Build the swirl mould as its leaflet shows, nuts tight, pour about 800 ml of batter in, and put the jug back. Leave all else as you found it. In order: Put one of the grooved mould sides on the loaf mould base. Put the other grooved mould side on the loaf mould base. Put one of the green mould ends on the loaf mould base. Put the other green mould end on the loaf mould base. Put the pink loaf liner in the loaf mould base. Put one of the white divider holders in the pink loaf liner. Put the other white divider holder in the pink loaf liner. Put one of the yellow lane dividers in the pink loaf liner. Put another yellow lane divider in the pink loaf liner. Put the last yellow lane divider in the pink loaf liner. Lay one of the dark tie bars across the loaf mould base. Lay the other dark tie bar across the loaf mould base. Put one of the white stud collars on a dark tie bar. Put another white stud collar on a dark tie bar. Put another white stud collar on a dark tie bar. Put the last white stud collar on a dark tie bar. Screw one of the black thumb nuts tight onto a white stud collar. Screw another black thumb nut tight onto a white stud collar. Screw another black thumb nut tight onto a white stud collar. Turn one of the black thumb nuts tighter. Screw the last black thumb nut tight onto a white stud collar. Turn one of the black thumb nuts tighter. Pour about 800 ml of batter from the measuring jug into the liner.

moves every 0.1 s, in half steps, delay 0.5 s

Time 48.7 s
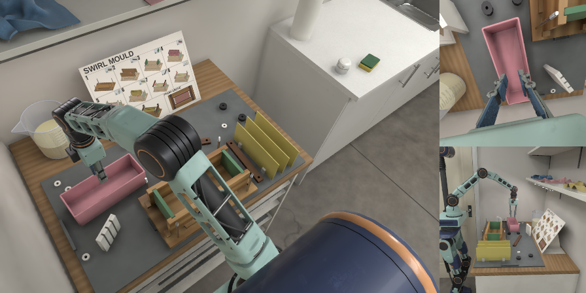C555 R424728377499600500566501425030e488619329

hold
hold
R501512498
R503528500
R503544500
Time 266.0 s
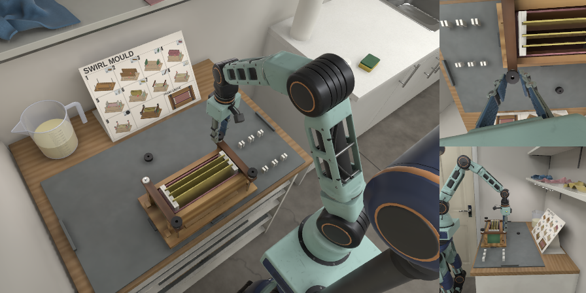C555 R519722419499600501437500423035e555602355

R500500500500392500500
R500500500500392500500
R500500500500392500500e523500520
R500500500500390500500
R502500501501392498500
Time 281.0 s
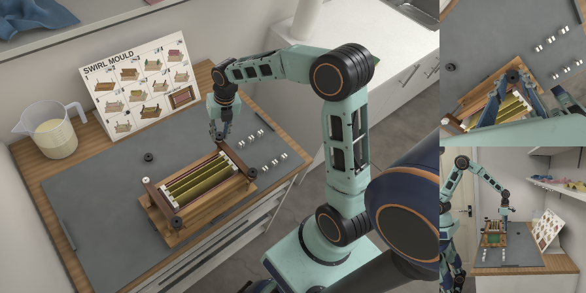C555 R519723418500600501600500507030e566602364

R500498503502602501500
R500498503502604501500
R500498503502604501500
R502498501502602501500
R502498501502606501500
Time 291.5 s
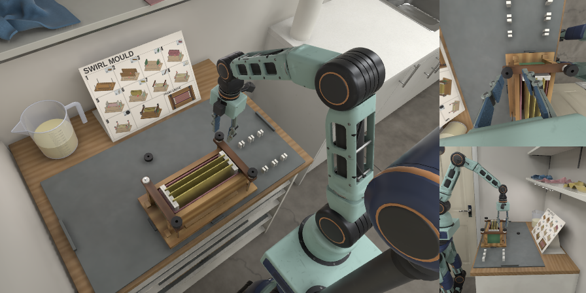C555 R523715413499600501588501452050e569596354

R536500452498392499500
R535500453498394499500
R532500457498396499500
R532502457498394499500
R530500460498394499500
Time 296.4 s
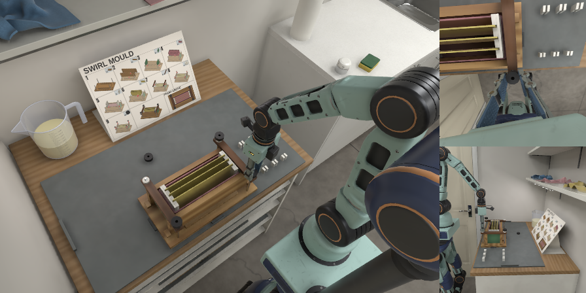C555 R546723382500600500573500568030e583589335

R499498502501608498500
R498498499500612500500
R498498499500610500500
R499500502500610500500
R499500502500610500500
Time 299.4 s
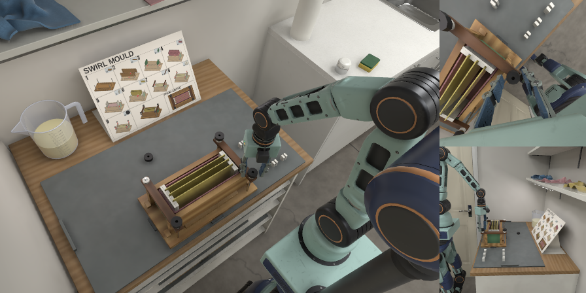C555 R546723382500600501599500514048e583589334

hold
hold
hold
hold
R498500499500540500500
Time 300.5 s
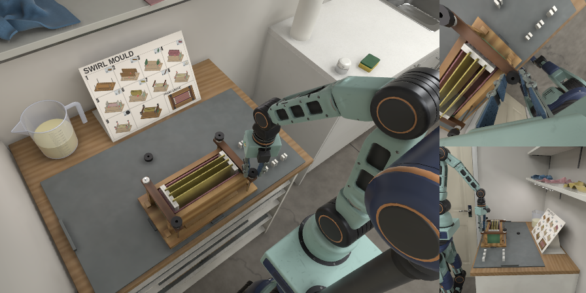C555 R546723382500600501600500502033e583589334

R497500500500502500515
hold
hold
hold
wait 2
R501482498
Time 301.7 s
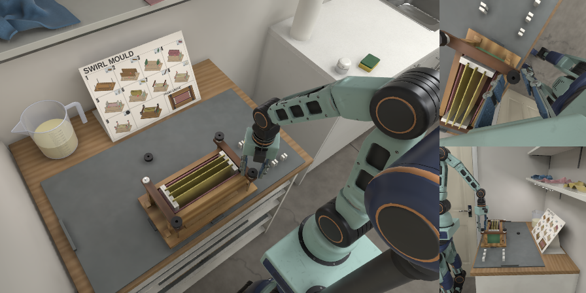C555 R545723382500600500599500484046e583589334

hold
R496484502500496500510
R484456505500490500500
R460452513500474500500
R429480525500456500500
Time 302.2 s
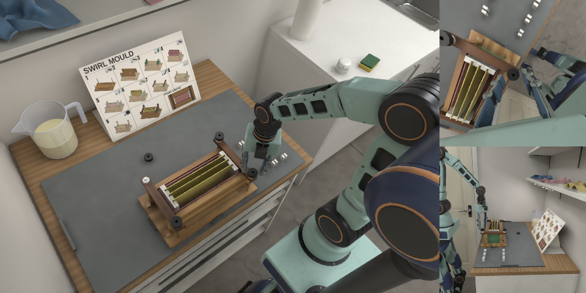C555 R545718382500600501599500484046e586589331

R405508534498444499500e434512558
R397524538498438499500e421518563
R394526536502434501500
R394528538502434501500
R397526538502436501500
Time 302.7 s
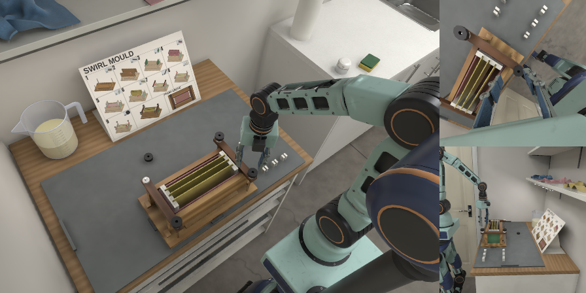C555 R540711384499600501600501498056e587588329

R395528537502436501500
R395528537502436501500
R397526538500436503500
R397526538500436503500
R397526538500436503500
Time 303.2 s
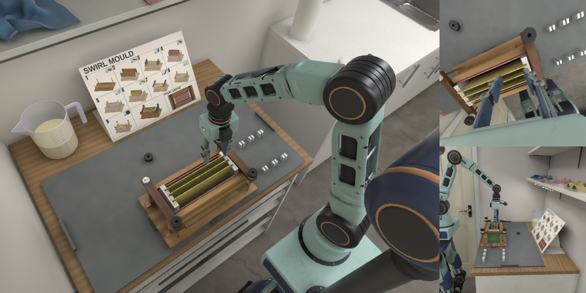C555 R512717394501600500585499553056e567594345

R395528537500436503500
R400528538502438501500
R404534536503440502500
R408550534502442504500
R428564526500456503500
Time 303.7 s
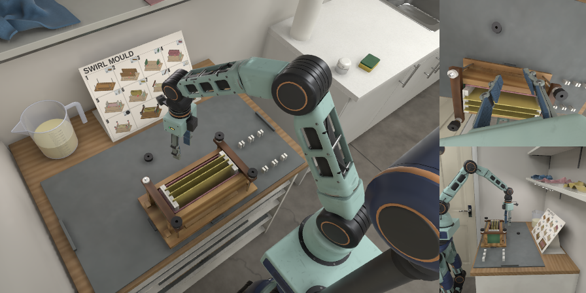C555 R484724404501600500540500592056e549608361

R452574517502472501500
R476568509502486501500
R492550504
R499530502502498504500
hold
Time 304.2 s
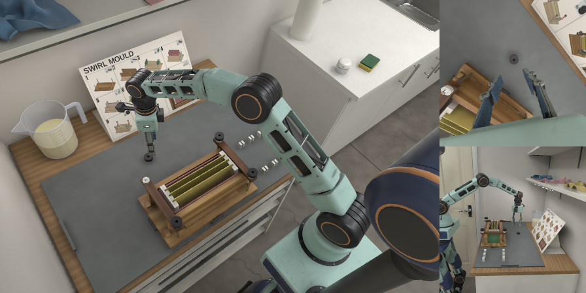C555 R459734413500600500486500599056e532630373

hold
hold
hold
R502506501498494499500
R503512500498488499500
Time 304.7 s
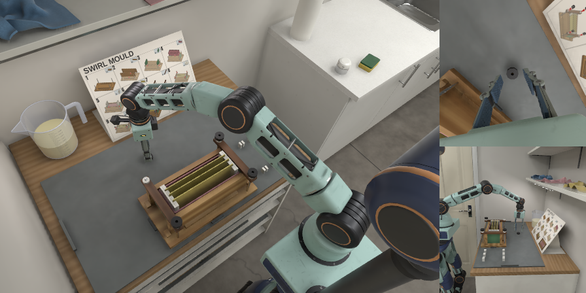C555 R454748415499600501476499597056e526644376

R503524500498490499500
R503532500
R500532500500498500500
R500526500
R500514500
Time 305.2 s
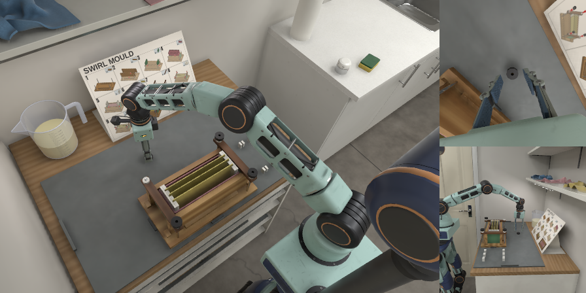C555 R454748415499600500473499596055e526644376

hold
hold
R500500500500500500460
R500500500500500500460
R500500500500500500460
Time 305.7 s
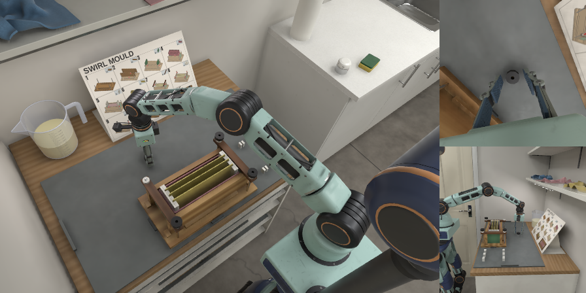C555 R455755415500600500469500595056e525648378

R500500500500500500460
R500500500500500500464
hold
hold
hold
hold
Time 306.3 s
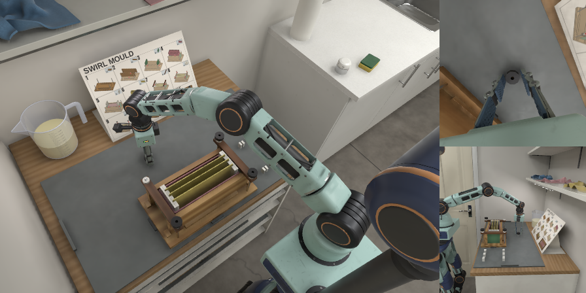C555 R455756415500600500469500595035e525648378

hold
R498482499
R500460497500498500500
R502438484500488500500
R505426469498476499500
R508420449498460499500
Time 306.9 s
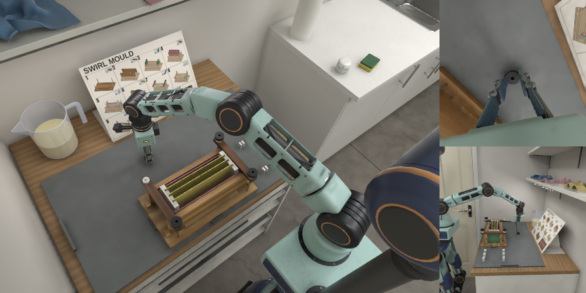C555 R455756415500600500469500595030e525648378

R511422431498446499500
R513424422500438500500
R512426420498436499500
R511426421498436499500
R511428421498436499500
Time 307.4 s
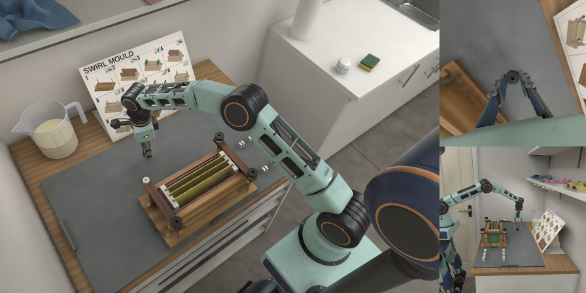C555 R455744412499600500461500592030e528640375

R513432422498438499500
R512444427498442499500
R508482449498458499500
R504520471498476499500
R501538488498490499500
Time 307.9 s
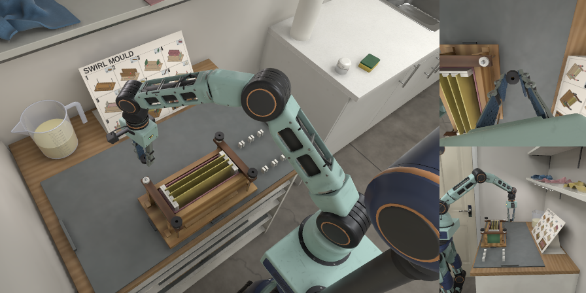C555 R458723391499600500418499557030e537621368

R499534494
R500520497
hold
hold
hold
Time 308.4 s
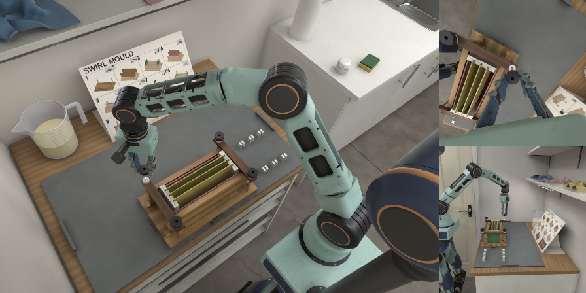C555 R460716375500600500401500516030e541614363

R500504500
R500510500503500500500
R500514500
R500514500502506501500
R499508502502542501500
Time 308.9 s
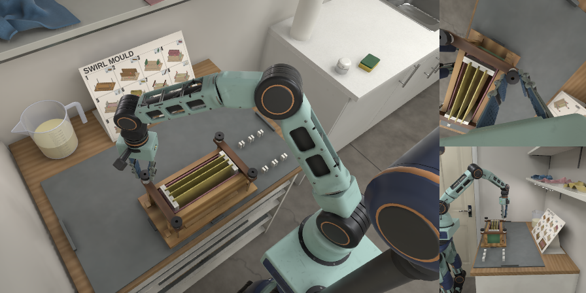C555 R460719375500600500401500515030e540615364

R499502502500582500500
R500500503502600501500
R500500503502604501500
R500500503502606501500
R499500502502604501500
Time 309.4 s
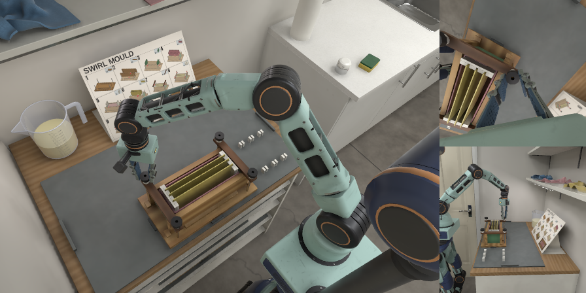C555 R460722375500600501402499521030e539616363

R499500502502604501500
R499500502503606502500
R499498502503606502500
R499498502504602501500
R499498502504602501500
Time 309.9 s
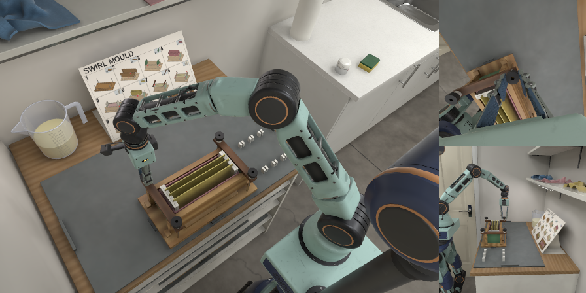C555 R460722375500600500458500591030e537614357

R499498502504604501500
R499498502504604501500
R499498502504604501500
R499498502504604501500
R499498502503604500500
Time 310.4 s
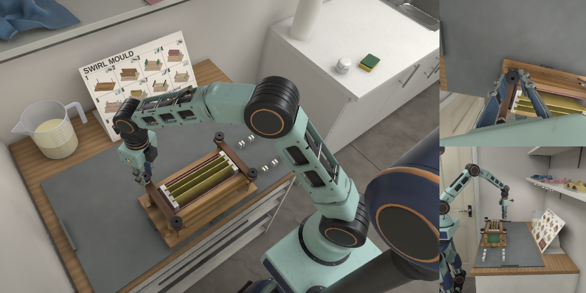C555 R460722375500600500551500586030e535613350

R499498502503604500500
R499498502503604500500
R499498502503604500500
R499496502503602500500
R499496502503604500500
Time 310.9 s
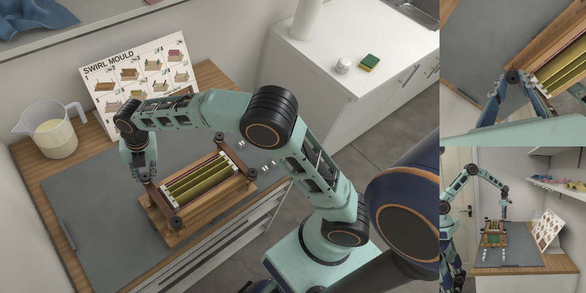C555 R460722375499600500600501496030e532613342

R499496502503602500500
R499496502501604498500
R499496502500598500500
R500490500501560498500
R500486500501520498500
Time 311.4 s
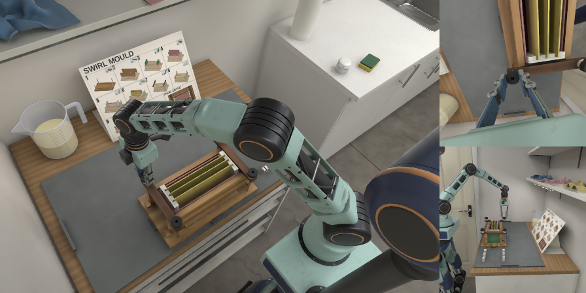C555 R460722375499600500561501421030e530613337

hold
hold
R502490501500484500518
R502494501500464500500
R502496501500434500500
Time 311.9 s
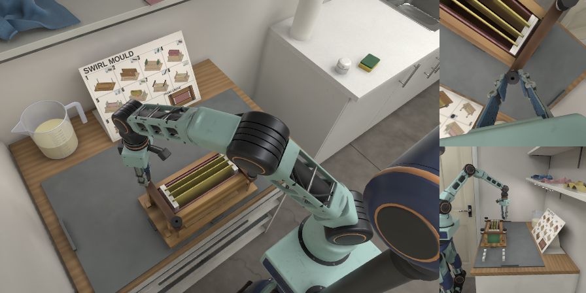C555 R460723375500600501490501401030e527615330

R503504500501404498500
R503504500500394497500
R503502500500390497500
R503502500498392499500
R501502498498390499500
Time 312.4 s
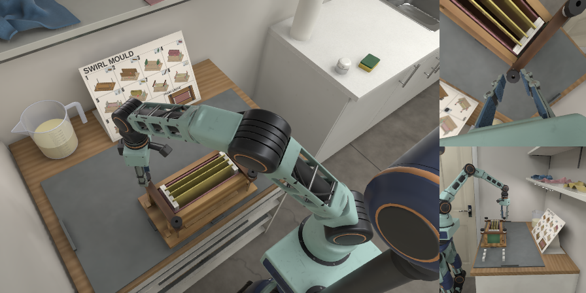C555 R460721375499600501508501400048e528614331

R500500500500390500500
R500500500500390500500
R500500500498390499500
R500500500500392497500
R500500500500390497500
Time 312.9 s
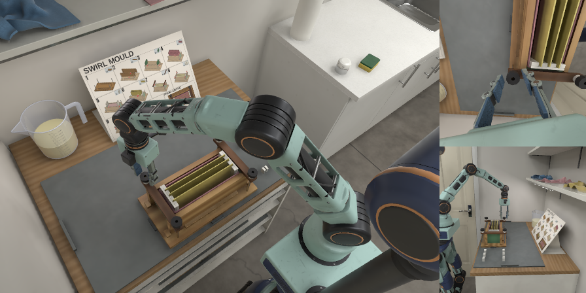C555 R460722375500600501588501453048e530613338

R500500500498392499500
R502500501498390499500
R502502501498392499500
R500502500498390499500
R500500500500390500500
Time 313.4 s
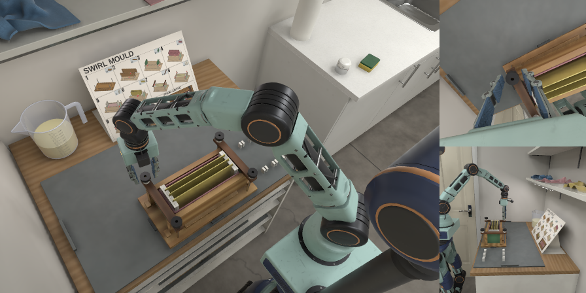C555 R460722375500600501586499551048e533612345

R500500500500390500500
R500500500498390499500
R500500500500390497500
R500500500500392497500
R501500498498392499500
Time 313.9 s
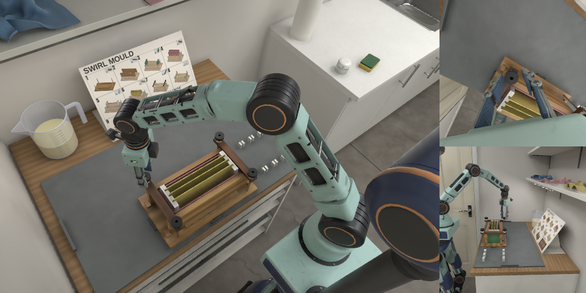C555 R460722375500600501491499600048e537613354

R499500502500406500460
R500502500500482500460
R501500498500562500460
R500498500500602503464
R500498500502608501500
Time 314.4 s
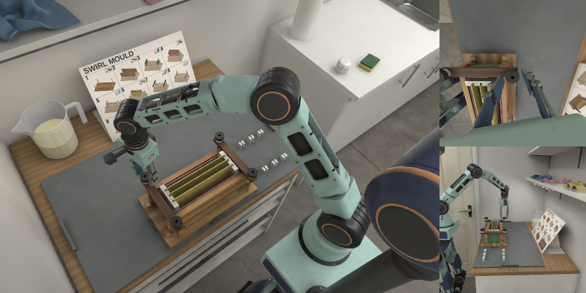C555 R460722375500600501410500544048e539615361

R500498500502608501500
R497498500502606501500
R497498500502608501500
R498498503502610501500
R498498503503610502500
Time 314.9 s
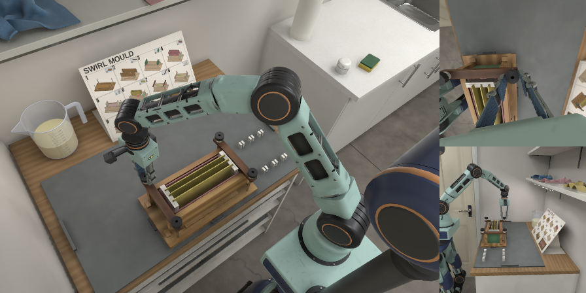C555 R461722375500600501431499572032e538614360

R496498505503608502500
R496498505503608502500
R498496506503610502500
R498496506503608502500
R500496507503608500500
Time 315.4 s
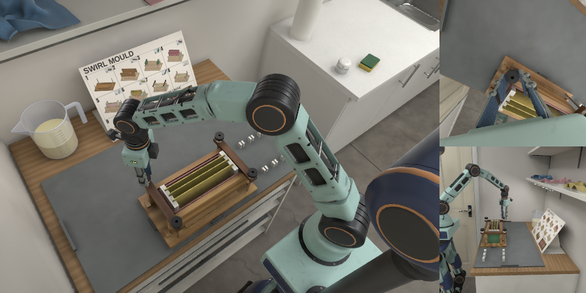C555 R461722374500600500524500597032e536613352

R500496507503610500500
R500496507504610501500
R501496508504608501500
R501496508503608500500
R502496507503608500500
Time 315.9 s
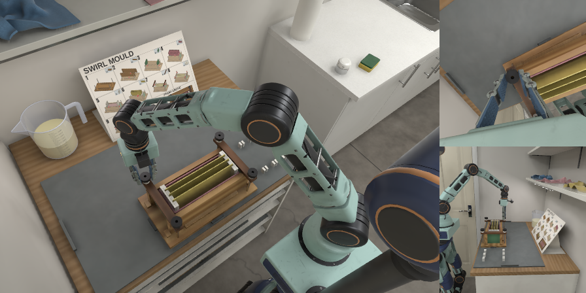C555 R460722374500600500595500533032e533612345

R504496508503610500500
R505496506503610500500
R505496506503608500500
R505494504503606500500
R505494504503600500500
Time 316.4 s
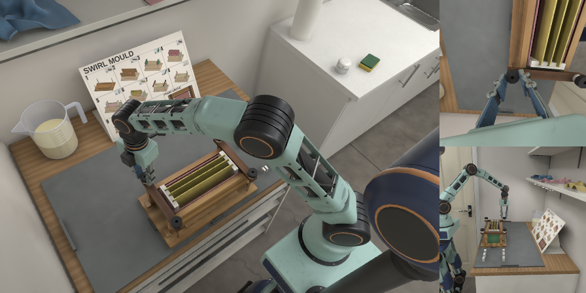C555 R460722374500600500578500437032e530613339

R506494502503566500500
hold
hold
hold
R504496501501484498516
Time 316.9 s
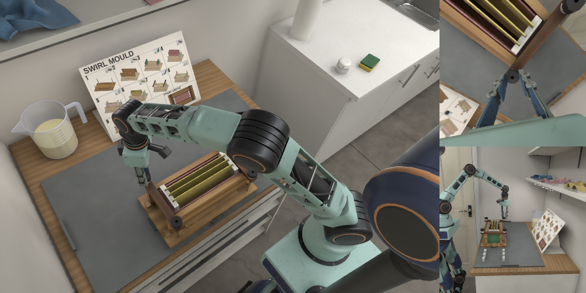C555 R460723375499600500489500401032e527615331

R504496501501464498500
R506496502501434498500
R503500500501408498500
R500502500501398498500
R500500500501396498500
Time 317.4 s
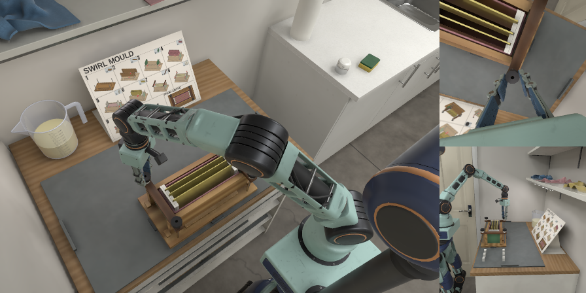C555 R460723375499600500471500404032e527615329

R502500501498398499500
R500502500498396499500
R500500500500396500500
R501500498500396500500
R502500501500396497500
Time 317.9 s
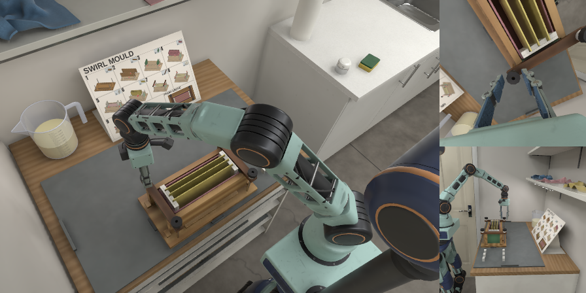C555 R460722375500600501551501414048e529613335

R499500502500396497500
R500500500498396499500
R500500500500396500500
R502500501500398500500
R500500500498396499500
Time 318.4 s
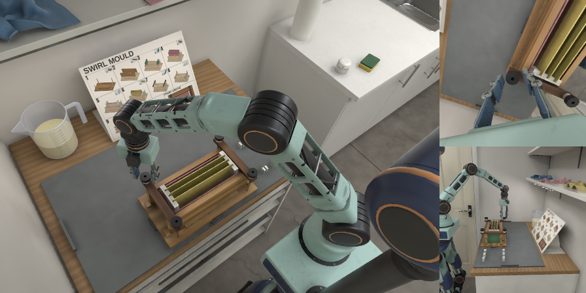C555 R461722375499600501599501484048e532612341

R500500500498396499500
R502500501498398499500
R502500501501396498500
R500500500501396498500
R498500499498398499500
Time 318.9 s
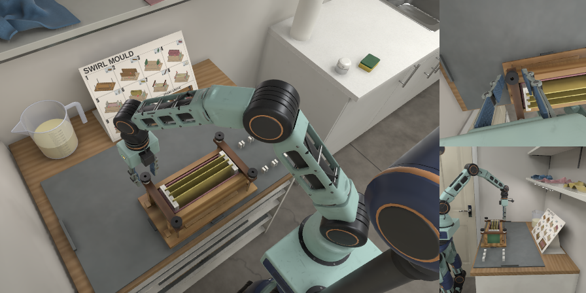C555 R460722375499600501560499580048e535612349

R500500500498396499500
R502502501498396499500
R500502500498396499500
R500500500500398500500
R500500500500412500460
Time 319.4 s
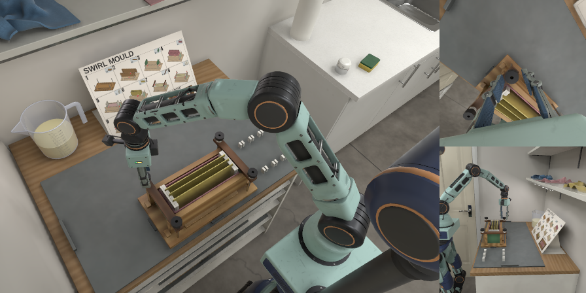C555 R460722375500600501477499597048e537613354

R500500500500484500460
R499500502500562500460
R498500499502602501464
R500500500502610501500
R498498499502610501500
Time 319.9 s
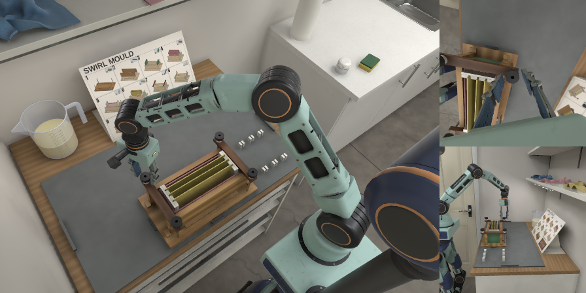C555 R460722375499600501407499537048e539615362

R497498500502610501500
R497498500502608501500
R498498503502608501500
R498498503503608502500
R496498505503608502500
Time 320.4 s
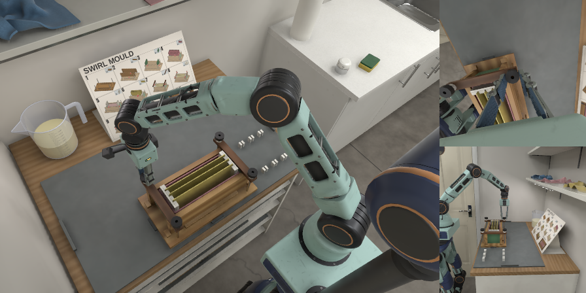C555 R461722375500600501448499585032e538614358

R496498505503610502500
R498498506503608502500
R498498506503608502500
R500498507504610501500
R500496507503608500500
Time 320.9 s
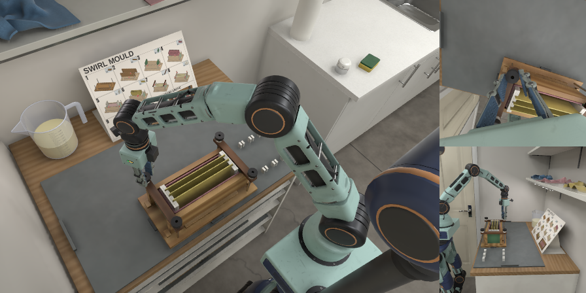C555 R461722374500600500544500590032e535613351

R501496508503608500500
R501496508504610501500
R502496507503608500500
R504496508503608500500
R505496506503608500500
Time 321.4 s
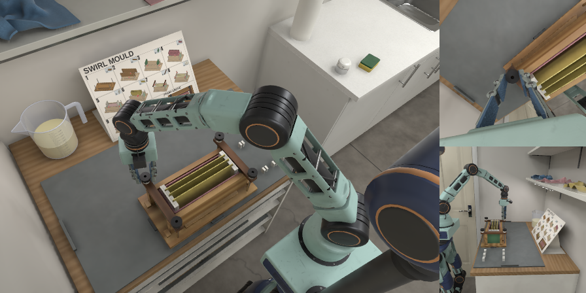C555 R460723374500600500599500511032e533613344

R505496506503610500500
R506496505503608500500
R506496505503610500500
R506496502503600500500
R506496502503562500500
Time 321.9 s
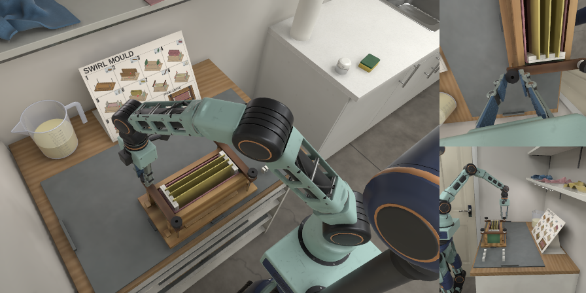C555 R460723374499600500562500421032e530613337

R507496500501524498500
hold
hold
R506496499502482497516
R504496501502462497500
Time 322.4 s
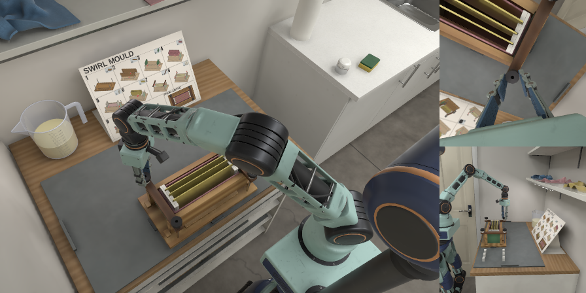C555 R460723375499600500472500404032e527615330

R504496501501434498500
R502500501498408499500
R502502501500396497500
R500500500501396498500
R501500498500396500500
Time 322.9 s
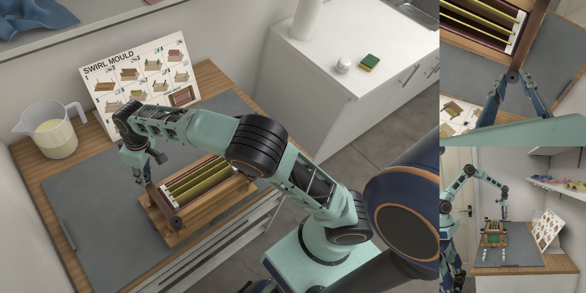C555 R460723375499600501475501403038e527615329

R502500501498398499500
R502500501498394499500
R500500500498394499500
R500500500500396500500
R499500502500398500500
